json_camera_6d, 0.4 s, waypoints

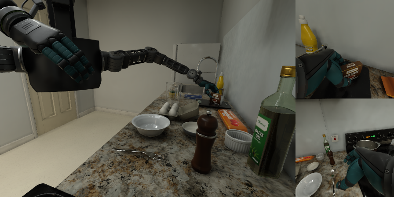R -165 -68 339, 45 67 59, 70 15 -70, 70, tips 15 4 125, 21 89 126, 4 89 125, -13 90 122. L 472 -19 987, 20 92 -34, -95 10 -29, 43, tips 15 -18 124, 21 -76 125, 4 -76 125, -12 -74 122. Base. Camera 293, 2 -97 -26
{"right": {"position": [-0.165, -0.068, 0.339], "rotation": [0.556, -0.726, 0.405, 0.700, 0.146, -0.699], "gripper": 0.070, "thumb": [0.015, 0.004, 0.125], "index": [0.021, 0.089, 0.126], "middle": [0.004, 0.089, 0.125], "ring": [-0.013, 0.090, 0.122]}, "left": {"position": [0.472, -0.019, 0.987], "rotation": [0.232, -0.378, -0.896, -0.952, 0.103, -0.290], "gripper": 0.043, "thumb": [0.015, -0.018, 0.124], "index": [0.021, -0.076, 0.125], "middle": [0.004, -0.076, 0.125], "ring": [-0.012, -0.074, 0.122]}, "base": [0.000, 0.000, 0.000]}

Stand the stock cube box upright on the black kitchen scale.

{"right": {"position": [-0.165, -0.068, 0.338], "rotation": [0.561, -0.724, 0.402, 0.694, 0.147, -0.704], "gripper": 0.070, "thumb": [0.015, 0.005, 0.124], "index": [0.021, 0.089, 0.125], "middle": [0.004, 0.089, 0.125], "ring": [-0.012, 0.090, 0.122]}, "left": {"position": [0.471, -0.021, 0.987], "rotation": [0.232, -0.378, -0.896, -0.952, 0.102, -0.289], "gripper": 0.057, "thumb": [0.015, -0.007, 0.124], "index": [0.021, -0.086, 0.125], "middle": [0.004, -0.086, 0.125], "ring": [-0.012, -0.086, 0.122]}, "base": [0.000, 0.000, 0.000]}
